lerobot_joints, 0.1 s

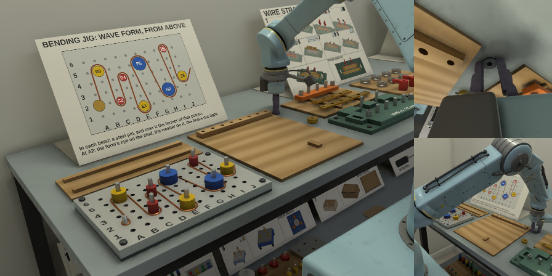R joints 35 52 32 83 -49 63 -59, 630 -170 13, -1 0 -100, 74 -67 -1, 22. Torso joints 458. Camera -156 589 368, 78 -51 -37, -57 -82 -6
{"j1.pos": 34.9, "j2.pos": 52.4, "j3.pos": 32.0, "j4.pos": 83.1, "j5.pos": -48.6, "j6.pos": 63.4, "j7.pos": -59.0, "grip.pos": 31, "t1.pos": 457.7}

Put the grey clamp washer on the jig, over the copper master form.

{"j1.pos": 35.0, "j2.pos": 51.9, "j3.pos": 32.1, "j4.pos": 83.0, "j5.pos": -48.5, "j6.pos": 64.1, "j7.pos": -59.4, "grip.pos": 0, "t1.pos": 457.8}
